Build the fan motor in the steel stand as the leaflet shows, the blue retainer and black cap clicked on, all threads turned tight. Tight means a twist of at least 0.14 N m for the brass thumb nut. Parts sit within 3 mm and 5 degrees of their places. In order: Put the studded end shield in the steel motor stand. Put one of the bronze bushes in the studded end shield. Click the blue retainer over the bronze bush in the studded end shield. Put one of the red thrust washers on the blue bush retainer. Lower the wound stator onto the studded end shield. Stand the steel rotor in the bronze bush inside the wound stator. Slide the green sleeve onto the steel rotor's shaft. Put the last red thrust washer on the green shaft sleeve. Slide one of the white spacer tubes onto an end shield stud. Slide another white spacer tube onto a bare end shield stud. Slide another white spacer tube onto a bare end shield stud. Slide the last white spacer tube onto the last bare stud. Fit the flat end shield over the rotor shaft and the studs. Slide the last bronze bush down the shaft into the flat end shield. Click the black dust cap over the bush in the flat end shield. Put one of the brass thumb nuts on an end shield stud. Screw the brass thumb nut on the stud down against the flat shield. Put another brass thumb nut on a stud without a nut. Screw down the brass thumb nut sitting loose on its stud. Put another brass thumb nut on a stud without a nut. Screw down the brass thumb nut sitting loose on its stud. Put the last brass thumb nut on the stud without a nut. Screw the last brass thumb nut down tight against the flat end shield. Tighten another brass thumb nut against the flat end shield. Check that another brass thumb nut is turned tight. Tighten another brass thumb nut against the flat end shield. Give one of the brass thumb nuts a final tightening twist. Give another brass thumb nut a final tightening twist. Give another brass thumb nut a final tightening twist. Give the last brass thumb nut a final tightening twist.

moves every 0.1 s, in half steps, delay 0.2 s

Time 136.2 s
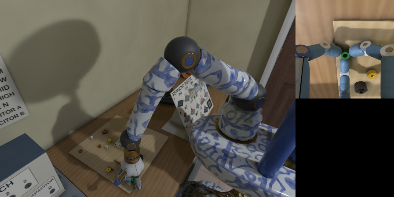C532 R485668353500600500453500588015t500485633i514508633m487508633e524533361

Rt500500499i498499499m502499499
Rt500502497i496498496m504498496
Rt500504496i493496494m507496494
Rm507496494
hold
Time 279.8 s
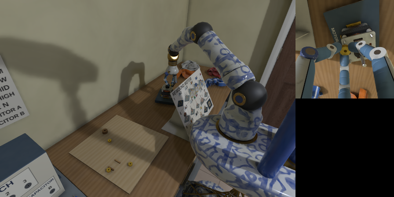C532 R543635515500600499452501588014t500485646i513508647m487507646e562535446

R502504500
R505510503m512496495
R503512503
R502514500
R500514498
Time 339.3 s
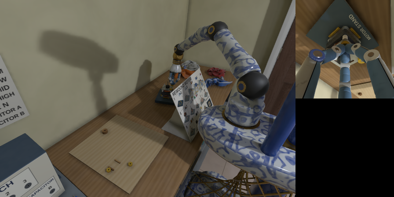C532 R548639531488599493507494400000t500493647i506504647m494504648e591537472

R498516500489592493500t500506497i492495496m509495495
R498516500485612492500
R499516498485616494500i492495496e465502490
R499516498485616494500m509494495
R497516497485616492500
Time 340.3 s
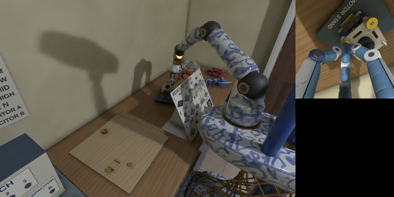C532 R549640531488599495401488511000t500494646i507504647m495505647e580536468

R497516495483616492500
R497516495485614494500
R495516497485614494500
R495516497485616494500e465518492
R495516497485616494500
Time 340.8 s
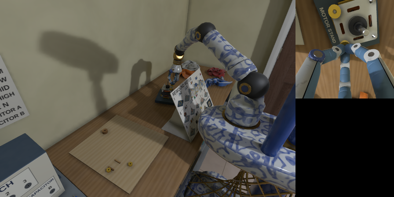C532 R549640531488599494464501593000t500494647i507504647m495504647e573538466

R493516496485614494500
R495516497485614492500
R497516497485616492500
R497516497485616494500
R499516498485616494500
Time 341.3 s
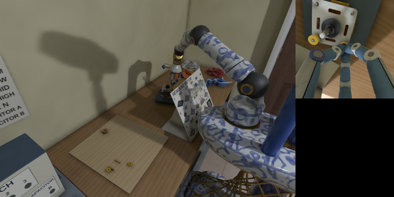C532 R548640531488599494566512574000t500493647i507503647m495504647e565541463

R497516495485614494500
R497516495485616494500
R495516497483616492500t500505498i494497498m506495498
R494516499483616492500m505495498
R494516499487608495500i495497497m505495497e477524492
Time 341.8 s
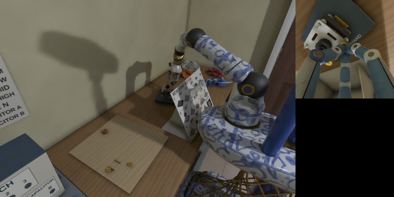C532 R549640531488599494598511485000t500493647i506503647m495504647e560543461

R494516499492566498500t500506497i493496497m507494496
R494516499496526499500t500507497i492495496m509494495
Rt500508497i491495496
hold
R496514499
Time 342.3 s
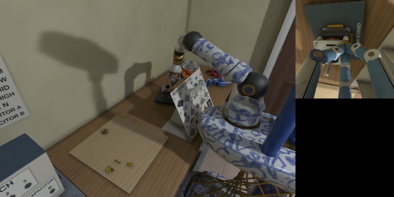C532 R549640531488599494564503423000t500493647i507503647m495504647e556547459

R496506499
R496496499500494500500
R496496499505454503500t500507496
R498496500511410507500i492495495m508494495
R502498500513392507500
R500498500513386507500i491495495m509494495
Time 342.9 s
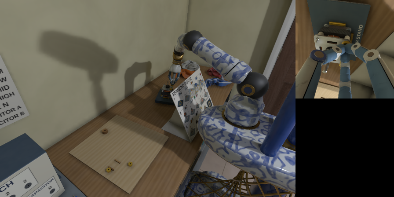C532 R548639530488599494581506441000t500494647i507504648m494504648e557546459

R500500500513388507500m510494494
R500498500513390507500e515490506
R500500500515388508500
R500500500515388508500t500505497i493496496m507495496
R502498500513386507500
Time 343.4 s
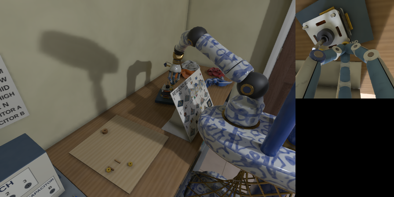C532 R548639530488599493589514544000t500494647i507504647m494504648e562542461

R502500500513388507500
R500500500513388507500i494497496m506496496
R500500500513388507500i494497497
R500500500513388507500e517494506
R500500500513390507500t500505498
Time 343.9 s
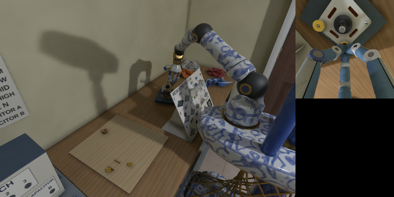C532 R548639531488599494499506600000t500493647i507504647m494504648e569538464

R498500500513388507500
R500500500515388508500
R500498500515386508500
R500498500513390505500
R500500500513390505500
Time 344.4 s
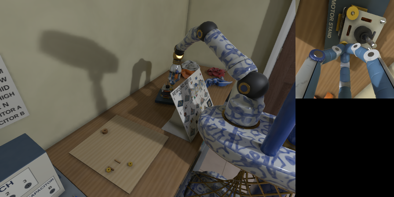C532 R548639530487599493417493555000t500493647i507504648m494504648e575536466

R500500500513388507500
R502500500513388507500
R500500500513388507500m506497497
R500500500513388507500t500504498
R500500500515388508500
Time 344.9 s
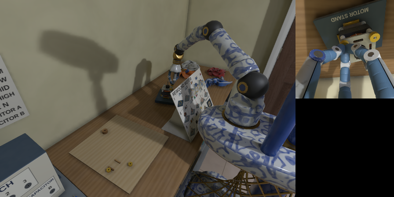C532 R548639531488599493419486443000t500493647i507504648m494504648e583536469

R500500500515390508500t500504497
R500502500513396507500e519504507
R500510500507436504500
R500518500502486500500
R500518500495544497500i495497497
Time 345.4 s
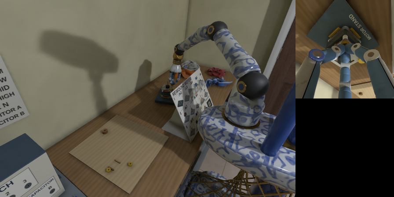C532 R548639531488599493507494400000t500493647i507504647m494504648e590537472

R498516500489592495500t500506497i494496496m508495495
R498516500485612494500t500507497i492495496m509494494
R499516498485616492500m509494495
R499514498485616492500t500508497
R498514500485616492500
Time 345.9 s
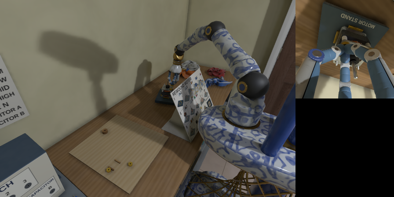C532 R548640531487599494446488416000t500493647i506503646m494504647e587537471

R499516498483616492500m509494495
R499516498483616494500
R499516498485614494500
R497516497485614492500t500509496
R497516497483616492500
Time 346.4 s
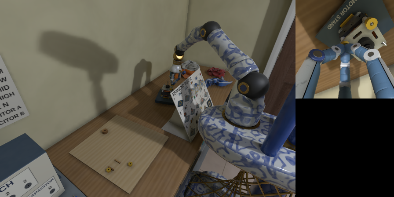C532 R548640531487599494401487501000t500492647i507503647m495504647e579537468

R497516497483616494500
R497516497485616494500e463516491
R495516497485614492500e464516489
R494514499485614492500e471516493
R494514499485614494500
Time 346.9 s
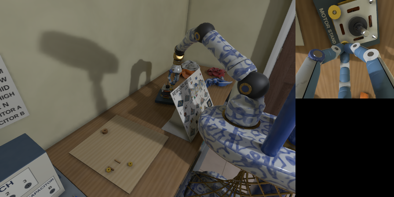C532 R549640531488599494464501593000t500492648i507502647m495503646e572538465

R494514499485616494500
R496516499485616492500
R496516499485614492500
R498516500485616492500
R498516500485614492500
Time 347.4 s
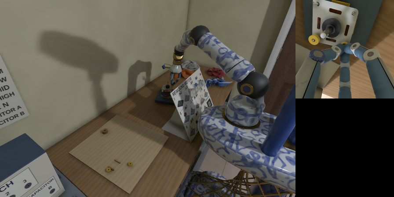C532 R548640531488599494566513574000t500492648i507502647m495503646e565541463

R499516498485616492500
R499516498485616492500e475522492
R499516498487614493500e473524491
R497516497487616493500
R497516497487608495500
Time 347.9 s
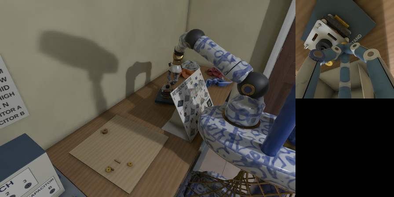C532 R548640531488599494596510475000t500492648i506502646m495503646e559544461

R496516499490566498500
R496516499494524499500
hold
hold
R499504498
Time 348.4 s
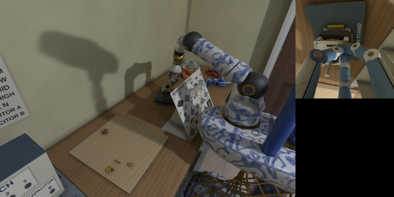C532 R548640531488599494564503423000t500493648i506502646m495504647e556547460

R499496498500494500500
R499494498505454503500
R498496500511412507500m509494495
R500498502513394507500
R500498500513388507500e513490505
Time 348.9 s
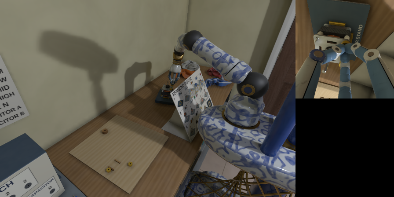C532 R548639530488599494575505435000t500493648i507503647m495504647e557546459

R500498500513386507500
R500500500515388508500
R502500500515388508500
R500500500513390507500t500506497i493497497m506496497
R500500500513388507500i494497497
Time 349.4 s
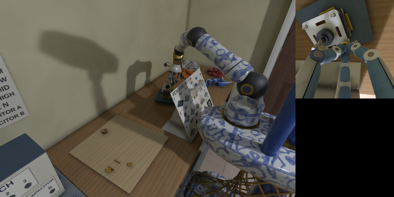C532 R548639531488599493592514536000t500493648i507503647m495504647e562542461

R500498500515386508500
R500500500513388507500t500505497m506495496
R500500500513388507500
R500500500513388507500e517494506
R500500500513388507500
